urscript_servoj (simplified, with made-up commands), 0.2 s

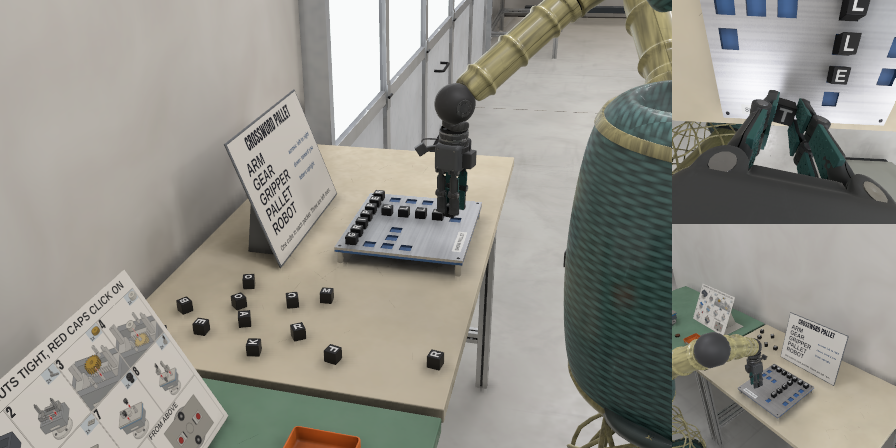R joints 149 50 19 131 -72 -54 52, 548 -310 122, 0 2 -100, 0 -100 -2, 24. Torso joints 633. Base. Camera -72 1139 833, 49 -76 -43, -85 -52 -4
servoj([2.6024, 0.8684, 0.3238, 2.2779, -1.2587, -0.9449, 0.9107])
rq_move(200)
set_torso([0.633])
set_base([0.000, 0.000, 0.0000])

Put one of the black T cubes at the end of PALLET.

servoj([2.6230, 0.9419, 0.2730, 2.2267, -1.2893, -0.9922, 0.7095])
rq_move(255)
set_base([0.000, 0.000, -0.0001])
